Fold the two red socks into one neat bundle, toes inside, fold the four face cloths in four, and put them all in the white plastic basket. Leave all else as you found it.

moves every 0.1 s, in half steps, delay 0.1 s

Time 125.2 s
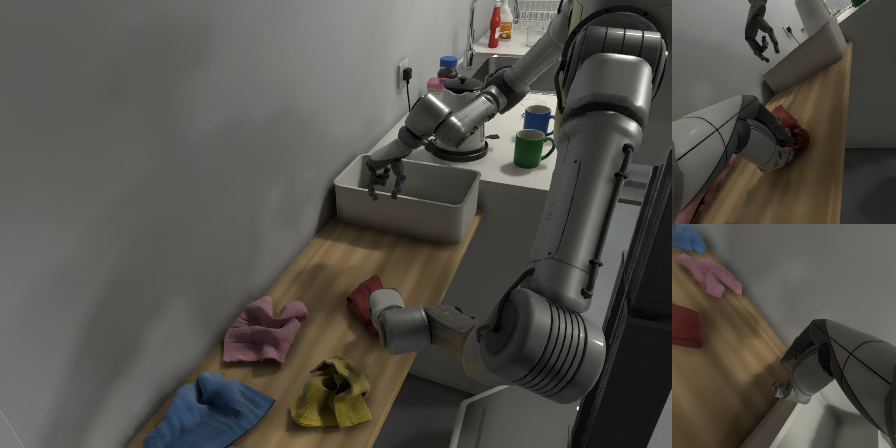C533 R520663537500600500400500503017t515528634i516575636m507547580r489544571e609621598 L516698456495593536515536408008t517461634i525438635m506437635r489436632e550608352

Lt500501500i500498500m500499500
Li500501500
hold
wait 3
L503492499497500501500
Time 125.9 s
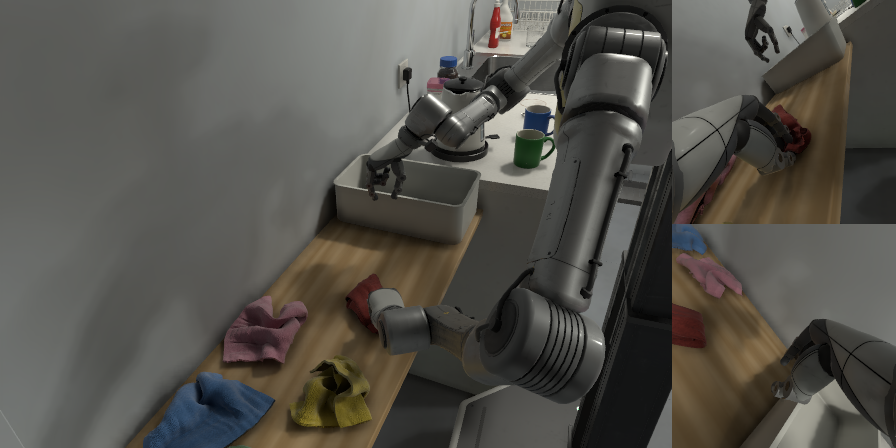C533 R521663537500600500400500503017t515528634i516575636m507547580r489544571e609621598 L516697456495593536515536408013t516464634i525435635m507435635r489434632e550607352

L504484497
L505474496494498499500
L503470495491498500500
L502462496489498499500
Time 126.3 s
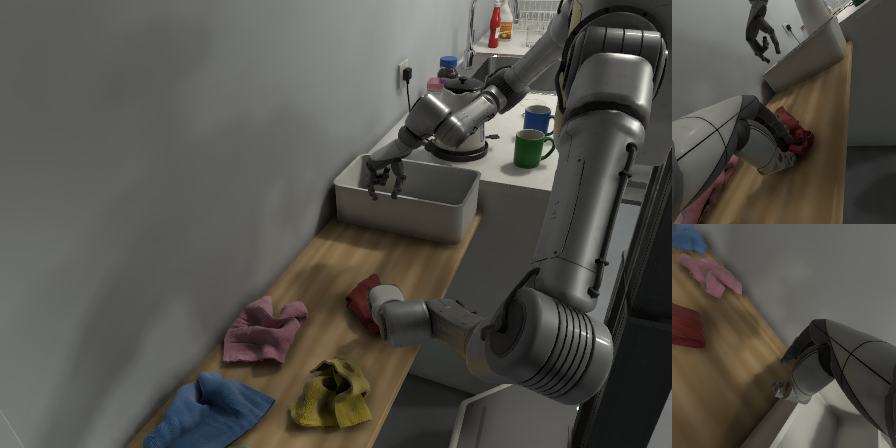C533 R521663537500600500400500503017t515528634i516575636m507547580r489544571e609621598 L516693455495595532516532407013t516464634i525435635m507434635r489434632e552606350

L500456496489498499500
L497454496488494498500
L497456496488494498500
L497462496489494499500
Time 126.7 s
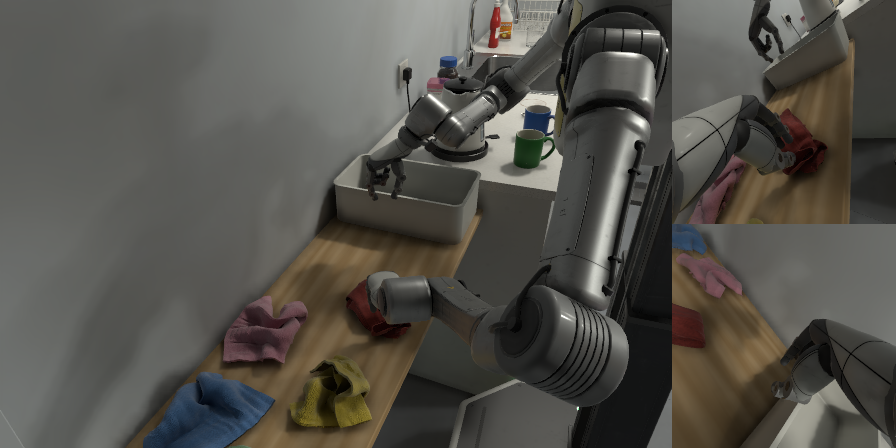C533 R521663537500600500400500503017t515528634i516575636m507547580r489544571e609621598 L515684454495597523520524405013t516464634i525435635m507434635r489434632e553603347

L496468495489492499500
L493472492490492497500
L491474491492494498500
L488476489492494498500
